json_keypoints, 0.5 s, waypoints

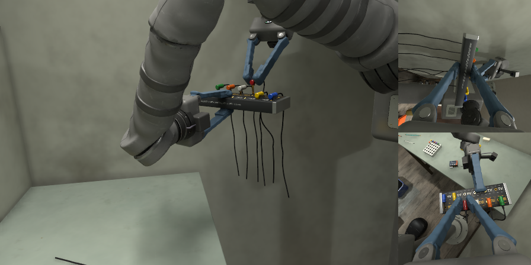R 328 271 315, -9 64 -77, 99 14 0, 9. L 372 323 260, 13 -99 9, -1 9 100, 24. Camera -161 899 417, 71 -65 -28, -69 -73 -5
{"right": {"points": [338.4, 194.3, 407.2, 313.3, 268.7, 315.3, 342.0, 272.7, 315.3]}, "left": {"points": [356.7, 441.7, 249.1, 371.9, 325.1, 281.9, 372.5, 321.2, 238.1]}}

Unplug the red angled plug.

{"right": {"points": [338.3, 194.2, 407.3, 317.5, 269.2, 315.4, 337.3, 272.0, 315.3]}, "left": {"points": [356.0, 441.3, 252.5, 371.3, 324.3, 276.5, 371.6, 322.0, 256.7]}}
